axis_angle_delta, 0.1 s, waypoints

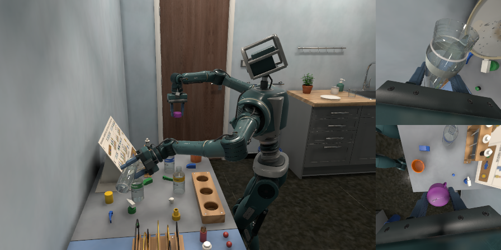R 505 42 288, 0 1 -100, 76 65 1, 49. L 455 619 200, 63 66 -40, -31 -26 -92, 54. Base. Camera -165 1419 753, 38 -87 -33, -92 -40 1

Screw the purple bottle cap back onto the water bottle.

right position: 0.0 0.0 -0.1; rotation: 0.00 0.22 -0.98 0.6; gripper: 4.0
left position: -0.1 0.1 -0.2; rotation: -0.92 -0.39 0.02 2.1; gripper: 4.5
base: 0.0 0.0 0.0
